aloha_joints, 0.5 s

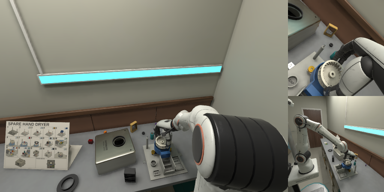R joints 25 5 124 40 34 -86, 563 -123 137, 1 0 -100, 98 22 1, 85, tips 22 10 177, 34 116 178, 9 116 178, -14 60 80, -31 59 72. Torso joints 541. Base. Camera 30 134 776, 86 -21 -47, -24 -97 0
[0.436, 0.080, 2.160, 0.705, 0.599, -1.492, 0.62, 0.022, 0.010, 0.177, 0.034, 0.116, 0.178, 0.009, 0.116, 0.178, -0.014, 0.060, 0.080, -0.031, 0.059, 0.072, 0.541, 0.000, 0.000, 0.000]

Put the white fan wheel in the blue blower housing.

[0.439, 0.108, 2.183, 0.788, 0.564, -1.569, 0.51, 0.022, 0.021, 0.177, 0.033, 0.112, 0.178, 0.009, 0.111, 0.177, -0.014, 0.060, 0.080, -0.030, 0.059, 0.073, 0.541, 0.000, 0.000, 0.000]
